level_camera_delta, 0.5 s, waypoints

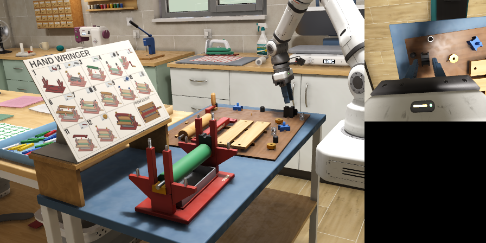R 418 441 1612, 20 97 -12, -53 0 -85, 37. Base. Camera 528, -2 30 95, 100 6 0

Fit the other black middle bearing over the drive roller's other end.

R501530500500500500500 B500500500
